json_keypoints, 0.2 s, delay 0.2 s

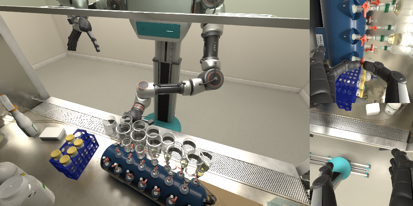R 348 -349 342, 36 8 -93, 27 -96 2, 126, tips 0 -75 145, 23 74 147, 0 74 147, -23 74 147. L 677 47 117, 98 2 -20, 21 -5 98, 5, tips 0 12 129, 23 -83 143, 0 -10 131, -23 -84 142. Base. Camera 949 293 592, -72 -27 -63, -35 94 0
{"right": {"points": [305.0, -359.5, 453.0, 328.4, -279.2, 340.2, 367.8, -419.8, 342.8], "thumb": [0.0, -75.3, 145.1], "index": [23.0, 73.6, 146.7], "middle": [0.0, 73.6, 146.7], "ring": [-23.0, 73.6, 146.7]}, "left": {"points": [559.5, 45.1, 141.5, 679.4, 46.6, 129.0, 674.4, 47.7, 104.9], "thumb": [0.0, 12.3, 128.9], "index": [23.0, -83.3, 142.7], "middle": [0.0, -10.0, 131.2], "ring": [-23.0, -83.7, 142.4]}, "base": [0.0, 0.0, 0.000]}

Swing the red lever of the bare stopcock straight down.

{"right": {"points": [304.9, -359.5, 453.1, 328.5, -279.1, 340.3, 367.8, -419.8, 342.9]}, "left": {"points": [560.1, 41.3, 142.9, 679.4, 45.1, 126.5, 674.9, 49.4, 107.5], "thumb": [0.0, -2.6, 117.8], "index": [23.0, -79.6, 144.0], "middle": [0.0, 15.0, 112.1], "ring": [-23.0, -79.9, 144.4]}, "base": [0.0, 0.1, 0.000]}
